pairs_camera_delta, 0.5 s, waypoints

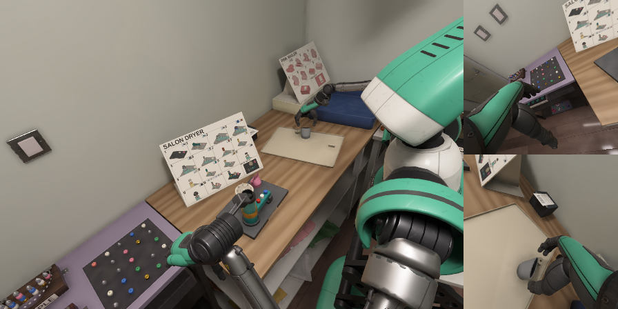R 411 -168 1321, 14 79 59, -94 -8 33, 65, tips 15 7 124, 24 87 126, 6 87 125, -10 41 66, -22 39 60. L -73 254 557, 15 79 59, 84 21 -49, 96, tips 15 12 123, 21 -106 124, 4 -106 125, -13 -107 122, -28 -104 102. Base. Camera 799, -15 -79 -59

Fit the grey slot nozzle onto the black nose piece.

R: position x=+6 y=+41 z=+32 grip=-1 thumb thumb_x=+0 thumb_y=+0 thumb_z=+0 middle middle_x=+0 middle_y=+0 middle_z=+0 ring ring_x=+0 ring_y=+0 ring_z=+0 little little_x=+0 little_y=+0 little_z=+0 | L: position x=+0 y=+0 z=+0 | base forward=+0 left=+0 turn_left=+0.0
